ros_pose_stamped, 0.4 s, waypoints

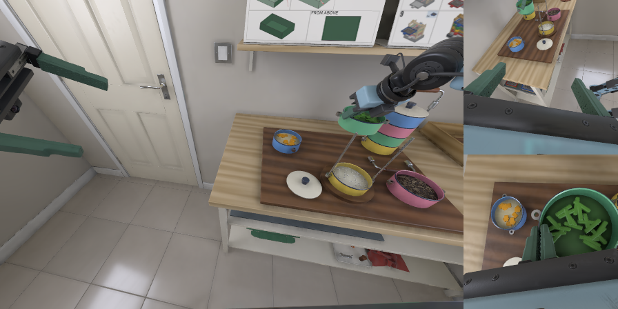R 622 -386 221, 58 5 -81, 10 -100 1, 3. L 394 203 358, 22 -84 -49, -92 -2 -39, 110. Base. Head -1 43. Camera 184 -2 465, 73 -2 -68, -3 -100 0
right_pose: {position: {x: 0.6215, y: -0.3861, z: 0.2208}, orientation: {x: -0.951, y: -0.048, z: -0.305, w: 0.012}}
right_gripper: {position: 0.0034}
left_pose: {position: {x: 0.3937, y: 0.2031, z: 0.3581}, orientation: {x: 0.544, y: -0.669, z: 0.462, w: 0.209}}
left_gripper: {position: 0.1100}
base: {forward: 0.0000, left: 0.0000, turn_left: 0.000}
head: {pan: -0.026, tilt: 0.750}

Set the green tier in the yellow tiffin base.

right_pose: {position: {x: 0.4963, y: -0.3585, z: 0.2879}, orientation: {x: -0.941, y: -0.145, z: -0.302, w: 0.046}}
right_gripper: {position: 0.0001}
left_pose: {position: {x: 0.3934, y: 0.2032, z: 0.3582}, orientation: {x: 0.544, y: -0.669, z: 0.461, w: 0.208}}
